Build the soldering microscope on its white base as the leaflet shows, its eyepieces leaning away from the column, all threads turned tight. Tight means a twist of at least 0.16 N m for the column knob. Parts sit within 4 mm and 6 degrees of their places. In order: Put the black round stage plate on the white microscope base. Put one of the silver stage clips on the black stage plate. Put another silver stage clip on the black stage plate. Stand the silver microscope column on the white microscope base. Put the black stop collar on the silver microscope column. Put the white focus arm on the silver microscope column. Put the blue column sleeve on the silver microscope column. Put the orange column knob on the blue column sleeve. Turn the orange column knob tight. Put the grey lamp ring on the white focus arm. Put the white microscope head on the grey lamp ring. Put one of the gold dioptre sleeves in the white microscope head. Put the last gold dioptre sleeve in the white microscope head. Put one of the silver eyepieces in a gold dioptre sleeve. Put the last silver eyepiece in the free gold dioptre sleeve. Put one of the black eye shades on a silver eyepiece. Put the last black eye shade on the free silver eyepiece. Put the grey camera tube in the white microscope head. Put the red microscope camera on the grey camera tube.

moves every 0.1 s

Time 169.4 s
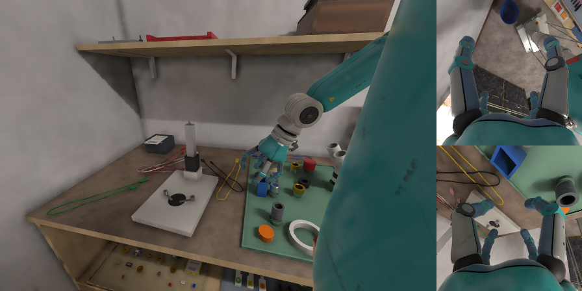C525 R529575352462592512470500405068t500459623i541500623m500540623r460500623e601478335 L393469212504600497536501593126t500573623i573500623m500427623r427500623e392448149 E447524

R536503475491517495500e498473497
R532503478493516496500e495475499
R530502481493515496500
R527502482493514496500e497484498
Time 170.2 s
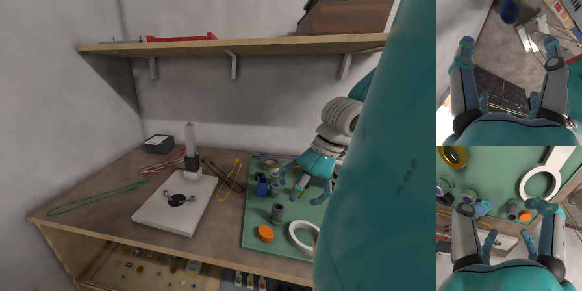C525 R554578336478597508433490427068t500459623i541500623m500540623r460500623e610470326 L393470212504600497536501593126t500573623i573500623m500427623r427500623e392448149 E447524

R532503479495516495500e551541438
R536503476495518494500e545547426
R538503475495520493500e534551417
R539504474495521493500e520552412
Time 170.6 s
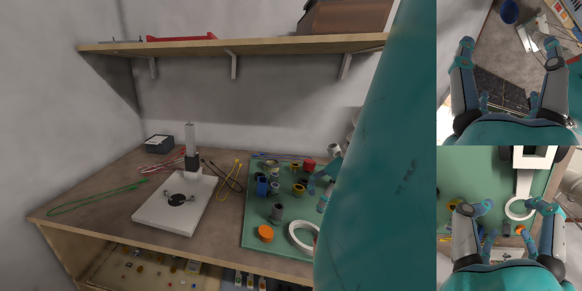C525 R570579325489599505414493449068t500459623i541500623m500540623r460500623e629488295 L393469212504600497536501593126t500573623i573500623m500427623r427500623e392448149 E447524

R538504475496520493500e506546417
R536504476496518493500e496538426
R530504480497516494500e490529442
R523504484498513495500e489520459
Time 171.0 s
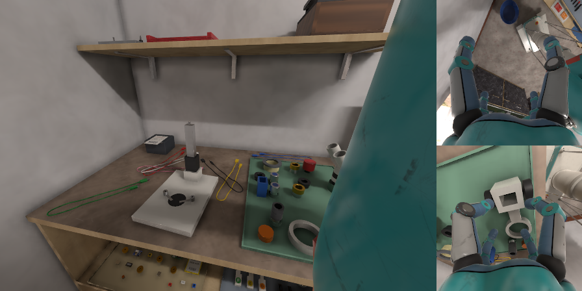C525 R584582315498600501404499473068t500459623i541500623m500540623r460500623e629505263 L393470212504600498536501593126t500573623i573500623m500427623r427500623e392448149 E447524

R515506490499508496500e491514475 L500499500
R508509495500504498500e492513486
R503508498e495509493
Re497505498
